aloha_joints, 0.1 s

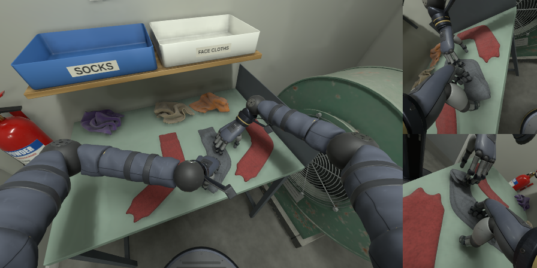R joints 68 27 -82 60 113 -77 -93, 552 -117 817, -1 2 -100, -47 88 2, 62, tips 15 8 124, 21 85 126, 4 86 125, -12 86 122, -28 88 109. L joints 65 23 -97 122 25 -79 77, 400 -33 846, 1 -1 -100, -89 46 -1, 60, tips 15 -11 125, 21 -85 125, 4 -88 125, -13 -86 122, -27 -87 109. Torso joints 691. Base. Head 0 49. Camera 128 0 1400, 66 0 -75, 0 -100 0
[1.130, 0.407, -1.686, 2.126, 0.435, -1.372, 1.349, 0.63, 0.015, -0.011, 0.125, 0.021, -0.085, 0.125, 0.004, -0.088, 0.125, -0.013, -0.086, 0.122, -0.027, -0.087, 0.109, 1.187, 0.466, -1.438, 1.043, 1.975, -1.348, -1.626, 0.65, 0.015, 0.008, 0.124, 0.021, 0.085, 0.126, 0.004, 0.086, 0.125, -0.012, 0.086, 0.122, -0.028, 0.088, 0.109, 0.691, 0.000, 0.000, 0.000, 0.000, 0.849]

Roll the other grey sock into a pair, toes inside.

[1.110, 0.421, -1.702, 2.159, 0.383, -1.384, 1.370, 0.70, 0.015, -0.006, 0.124, 0.021, -0.088, 0.125, 0.003, -0.088, 0.125, -0.013, -0.089, 0.122, -0.027, -0.089, 0.109, 1.186, 0.464, -1.439, 1.041, 1.972, -1.346, -1.625, 0.64, 0.015, 0.007, 0.125, 0.021, 0.085, 0.126, 0.004, 0.086, 0.125, -0.012, 0.086, 0.122, -0.028, 0.088, 0.109, 0.691, 0.000, 0.000, 0.000, 0.002, 0.846]
